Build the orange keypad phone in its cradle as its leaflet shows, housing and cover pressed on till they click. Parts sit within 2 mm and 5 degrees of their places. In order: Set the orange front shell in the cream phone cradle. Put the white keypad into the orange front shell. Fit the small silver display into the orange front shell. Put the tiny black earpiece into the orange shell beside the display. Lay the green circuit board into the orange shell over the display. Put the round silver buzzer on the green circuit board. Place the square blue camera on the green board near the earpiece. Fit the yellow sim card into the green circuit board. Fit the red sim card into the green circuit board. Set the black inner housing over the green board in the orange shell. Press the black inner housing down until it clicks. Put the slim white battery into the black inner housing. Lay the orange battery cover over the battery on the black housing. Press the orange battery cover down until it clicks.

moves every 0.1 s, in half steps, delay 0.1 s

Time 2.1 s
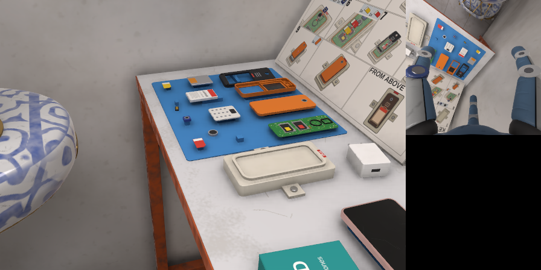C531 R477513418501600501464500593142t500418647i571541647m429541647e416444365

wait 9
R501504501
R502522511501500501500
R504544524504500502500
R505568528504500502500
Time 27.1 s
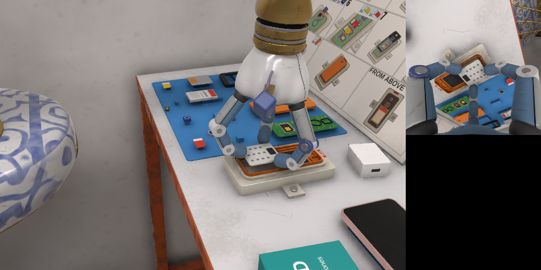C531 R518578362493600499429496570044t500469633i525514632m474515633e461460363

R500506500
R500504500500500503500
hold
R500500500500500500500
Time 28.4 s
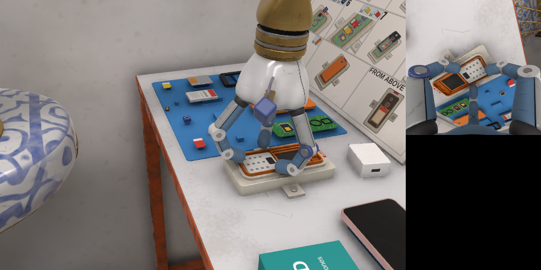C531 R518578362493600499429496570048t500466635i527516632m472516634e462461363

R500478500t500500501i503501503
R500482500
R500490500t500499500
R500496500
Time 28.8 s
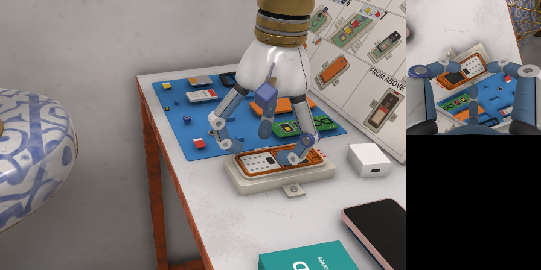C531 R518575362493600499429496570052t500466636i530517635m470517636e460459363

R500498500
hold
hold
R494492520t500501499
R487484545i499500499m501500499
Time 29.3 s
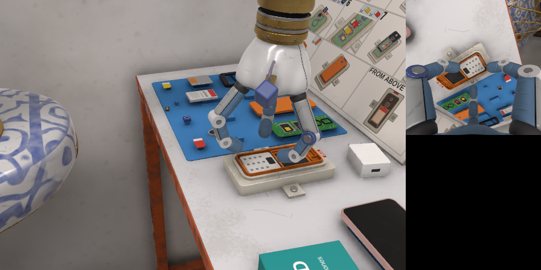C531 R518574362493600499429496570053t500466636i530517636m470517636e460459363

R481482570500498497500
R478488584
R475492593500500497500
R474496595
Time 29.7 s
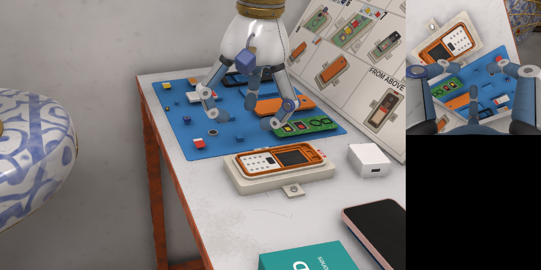C531 R513571379494600499428497570051t500467635i529517635m471517635e455456368

R473498597501500499500
R474500595501500499500
R474500595501498499500
R473502597501498499500
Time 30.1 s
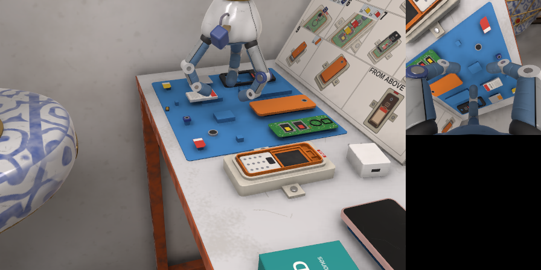C531 R508570397496600499429498570051t500467635i529517635m471517635e452456375

R474506595
R474508595503500497500
R475510593e494512547
R478512587500498497500
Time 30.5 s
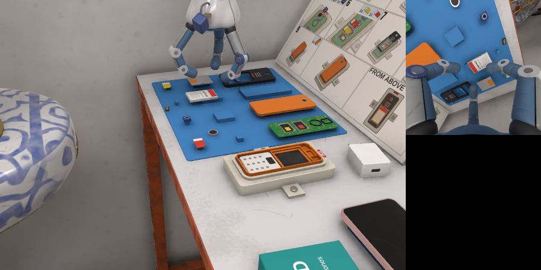C531 R502572419497600499428498569051t500467635i529517635m471517635e452458384

R479518574500498497500
R484520559
R490518539503500497500
R494518522
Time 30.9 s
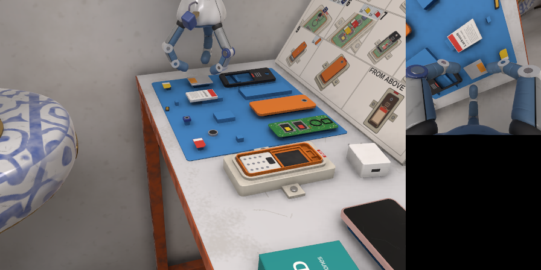C531 R497576437499600499427500569051t500467635i529517635m471517635e451461394

R497512508
R500506503
hold
hold
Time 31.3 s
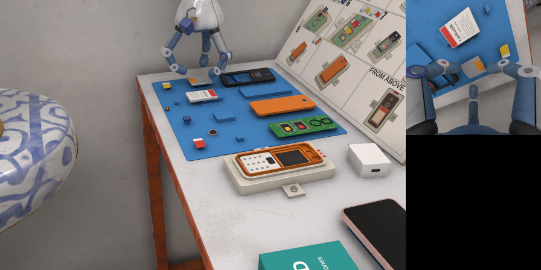C531 R497578439500600500427500569051t500467635i529517635m471517635e452463396

hold
R499510499
R499522499
R500522500
R500518500
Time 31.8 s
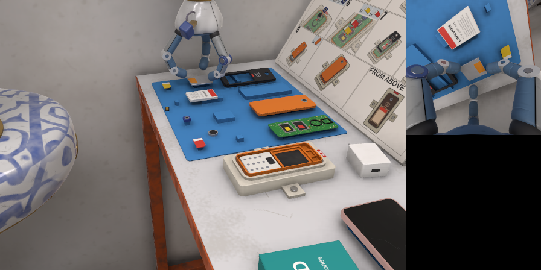C531 R497580439500600500427500569051t500467635i529517635m471517635e453464396

R500512500
hold
hold
Rt500501499i498499498m502498498
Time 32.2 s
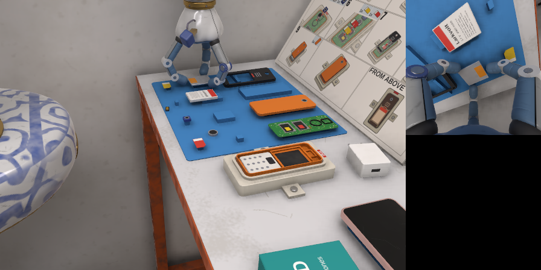C531 R497583439500600500427500569051t500467635i529517635m471517635e454465397

Rt500504498i496497498m504497498
hold
Rt500503499i497498499m503498499
hold
Rt500498501i498499499m503498498
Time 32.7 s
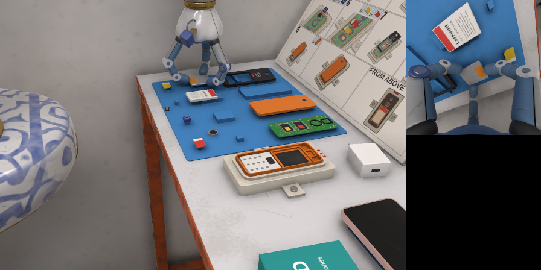C531 R497583439500600500427500569043t500470633i525514633m474515633e454465397

Rt500499501i498499499
Rt500500499i498499499m503498499
Rt500502499m501499500
hold
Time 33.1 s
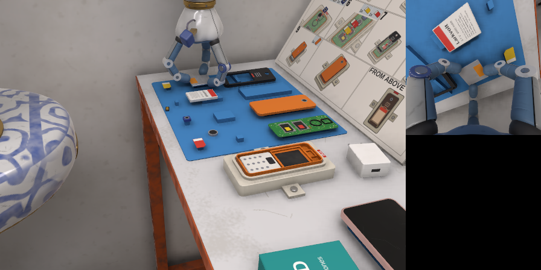C531 R497583439500600500427500569042t500468633i524514632m476514632e454465397

hold
R501498499i499499500
R501494499
R500486500
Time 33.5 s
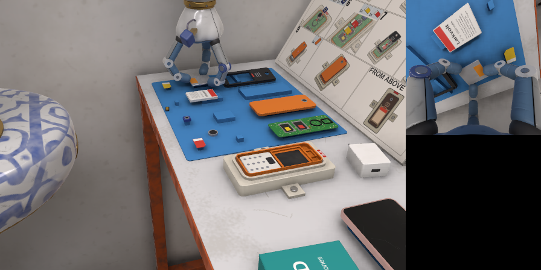C531 R497583438500600500427500569041t500469633i524514632m476514632e454465397

R499480501
R500478500
R500478500
R500484500
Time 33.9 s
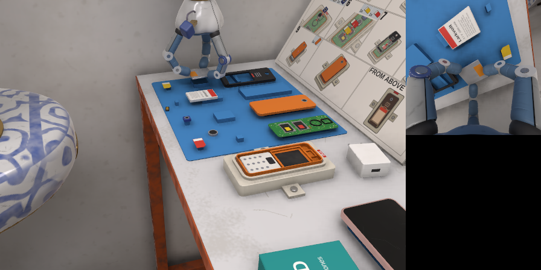C531 R497579439500600500427500569041t500469633i524514632m476514632e453463396

R500492500
Rt500501499i499498499
hold
hold
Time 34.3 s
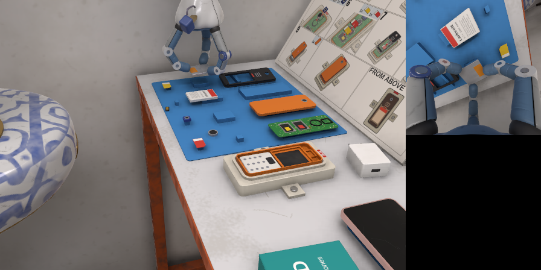C531 R497577439500600500427500569041t500469633i524513632m476514633e452462395

R508488482
R517478459
R527478436499502501500
R535482420
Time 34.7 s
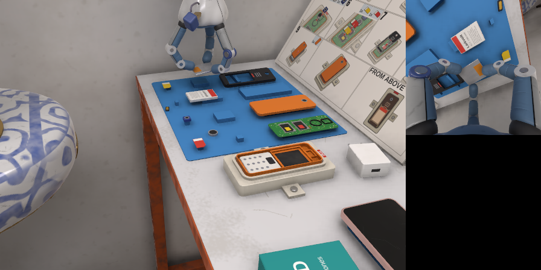C531 R499574433500600500427500569040t500469633i523512631m476514633e452461392

R539486413
R540492408
R540494408497500500500
R540496411
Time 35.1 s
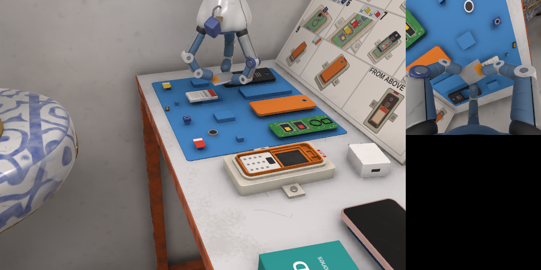C531 R508572413499600500428500569040t500469633i523512631m476514633e453458383

R541498409499502501500
R541500409499502501500
R541500409
R538502409e521508475
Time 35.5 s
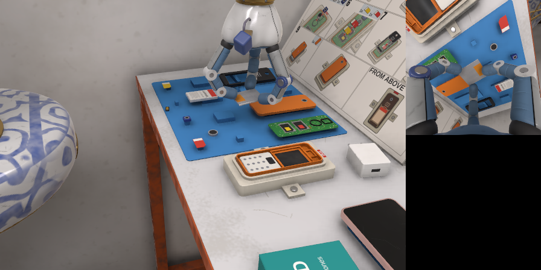C531 R516571395498600499428500570040t500469633i523512631m476514633e457458375

R538504412499502501500
R538506418
R532508426497500500500t500502499i499501500m501498499
R526510440497500500500
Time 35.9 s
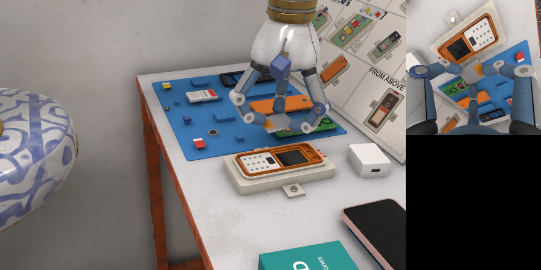C531 R526573374497600498429499570040t500469633i523512631m476514633e462461369

R518512461497502500500
R512512475
R505508487
R500504497
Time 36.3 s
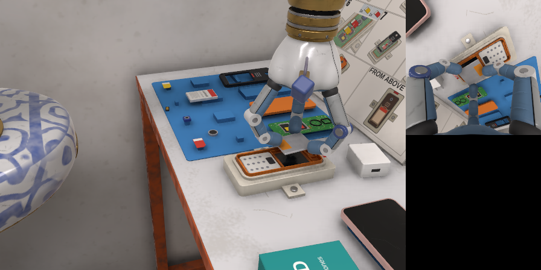C531 R529575366497600497429500571040t500469633i522513631m476514633e466464365

hold
hold
hold
R501508501500500506500
R501518501502500511500
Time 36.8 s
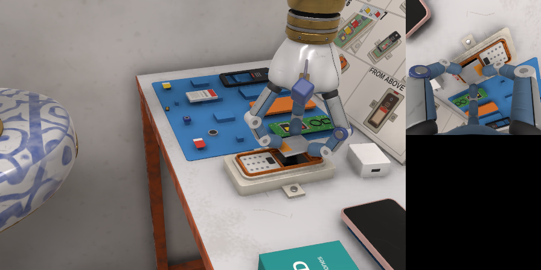C531 R529576366497600497429501571040t500469633i522513631m476514633e466464365

R501518501502500511500
R500512500500500508500
R500508500
R503504500500500503500
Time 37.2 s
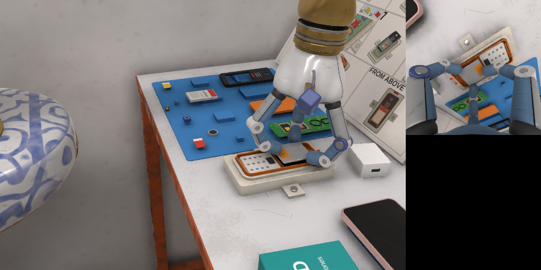C531 R529579366490599497430495571040t500469633i522513631m476514633e470468365

hold
R500502500
hold
hold
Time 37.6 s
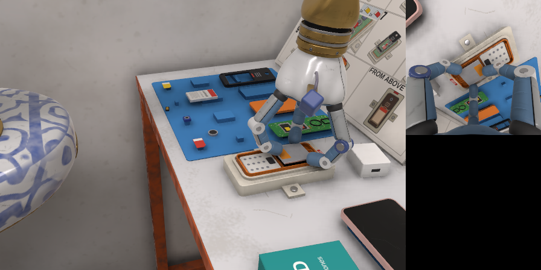C531 R529579366489599497430494571040t500469632i522513631m476515632e471469365

Rt500501500m501498500
Rt500500501m501500500
Rt500499500i501501500m499501500
Rt500498502i502501500m498501500
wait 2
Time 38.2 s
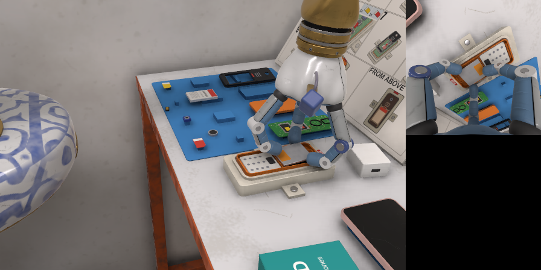C531 R529579366489599497430494571042t500469632i523514631m475515632e471469365

Rt500496505i502501500m497501501
R499500499t500495505m498501501
R499494499t500495504
R500490500t500495501
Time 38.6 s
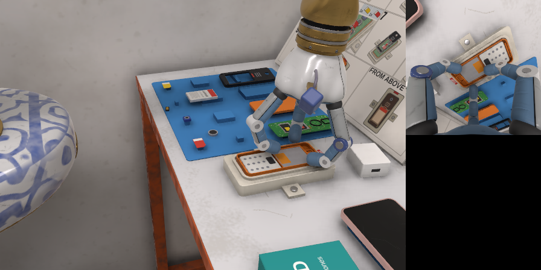C531 R529578366489599497430494571045t500468635i525514632m473516633e471468365

R500484500t500497499
R500480500t500501498i503502503m498501502
R500482500i504502503
R500488500i504502503
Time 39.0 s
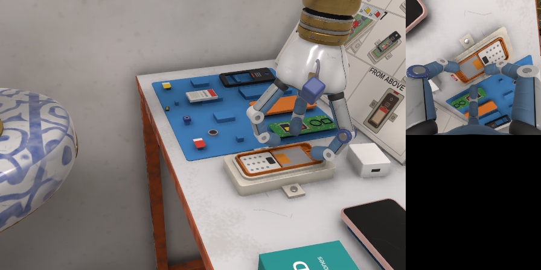C531 R529575366488599497430494571049t500465635i527515633m472517634e470467365

Rt500500501
hold
hold
R484490512501502499500t500507498i495497498m505497498
R467482529502506496500t500513497i490494498m509494498
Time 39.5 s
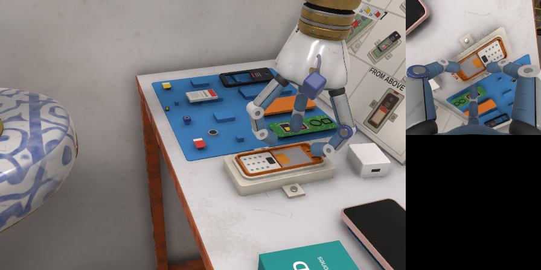C531 R529574366488599497430494571052t500466635i529517635m471517635e469467365

R448482546502508496500m509494498
R436488560500506497500t500506499
R427492566500506497500t500504499i495497499m505497499
R426496567500506497500t500504500i495497500m505498500
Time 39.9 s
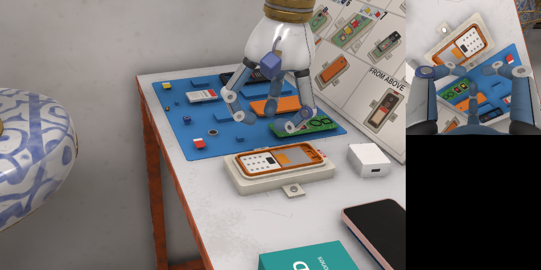C531 R519571376491600499433495574030t500478633i520512633m480511633e460459368

R426500567500506497500t500501500i498499499m502499499
R426504567500506497500t500501500i498499499m502499499
R427506566501506499500t500499500i499500500m500499500
R429508564501506499500t500501499i497499499m502499499
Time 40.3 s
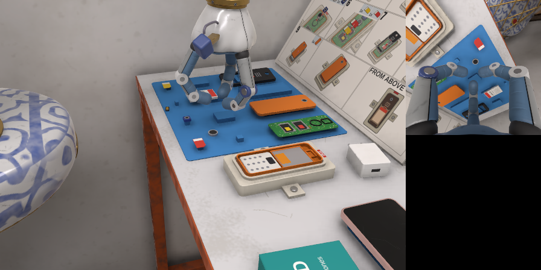C531 R502571391495600499436498577022t500480632i516509632m483510632e449453373

R430514563500508497500t500501500i499500500m501499500
R433518560500508497500t500502499i498499499m502499499
R443522551500506497500t500501501i501500501m500500501
R456524538502506496500t500501500i498499500m501499500
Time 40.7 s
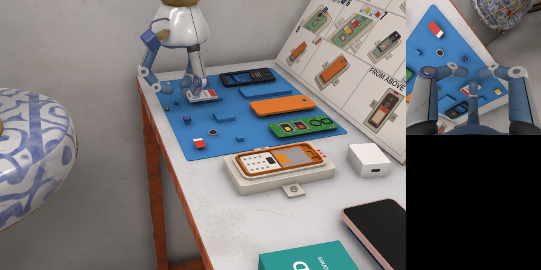C531 R487574405497600499441499581019t500482632i515509632m485509632e442451377

R474524525503506497500t500500501i501500501m500500501
R487520512501506499500
R494514505
R499506501
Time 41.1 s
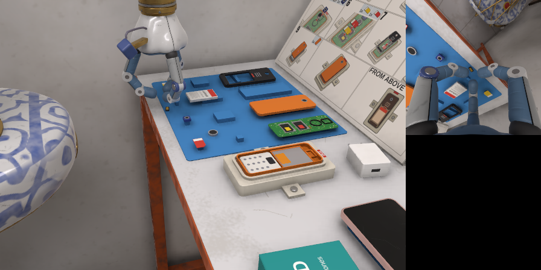C531 R481579411499600500444500583018t500482633i514508632m485508632e441452381

hold
hold
R500500500
hold
R500502500
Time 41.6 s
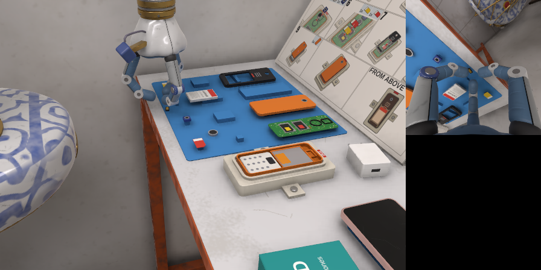C531 R480580411500600500445500583019t500482633i515509633m485508633e442452381

R500510500
R499518499
R499520499
R500518500
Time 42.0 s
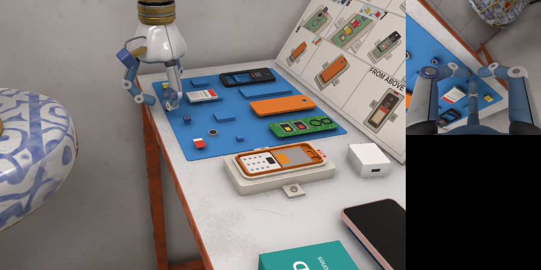C531 R480583411499600500445500583019t500482633i515509633m485508633e444453382

R500512500
hold
hold
R500500500t500503500i497499500m502499500
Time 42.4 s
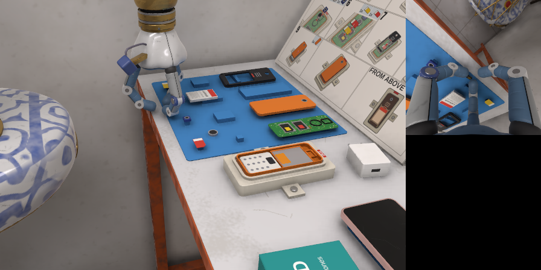C531 R480585411500600500445500583019t500482633i515509633m485508632e445454384

Rt500502499i498499499m502499499
Rt500502499i497498499m503499499
Ri500499500m501500500
Rt500502499i498499499m502499499
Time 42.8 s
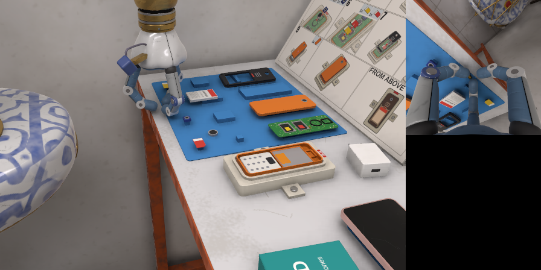C531 R480585411500600500445500583015t500484632i513507632m487508632e445454384

hold
Rm502498499
hold
hold
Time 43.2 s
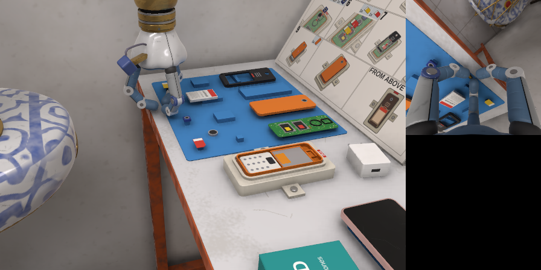C531 R480585411500600500445500583014t500484632i512507631m487509632e445454384

R500498500
R500494500
R500484500
R500476500
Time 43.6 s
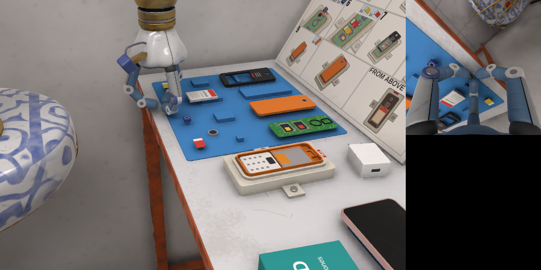C531 R480585411500600500445500583014t500484632i511507631m487509633e445454383

R500470500
R500472500
R501482499
R501492499
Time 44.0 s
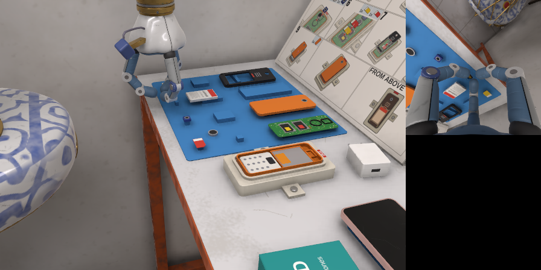C531 R480578411500600500445500583014t500484632i511507631m487509633e441451381

Rm501497499
hold
hold
R516488488499498499500
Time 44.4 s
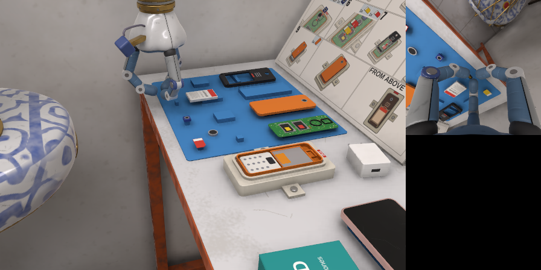C531 R480578411500600500445500583014t500484632i511507631m487508633e440451380

R533476474499496499500
R552476456501496499500e503498483
R568482444501496501500e516504482
R577488439500494500500
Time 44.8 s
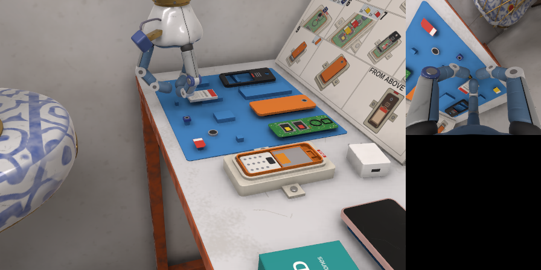C531 R489573404500600500443500582014t500484632i511507631m486508633e440450377

R578492437
R577494436500496500500
R578498437500494500500
R578500437
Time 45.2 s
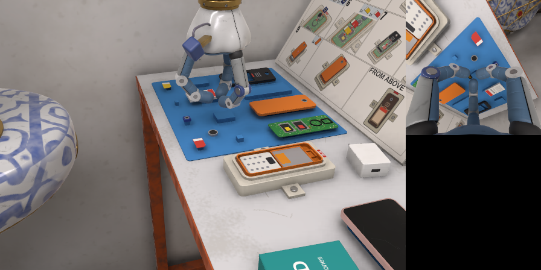C531 R506572390499600500439499580014t500484632i511507631m486508633e448453373

R578502437499496499500
R577504439499494499500
R573506440
R562508450500496497500
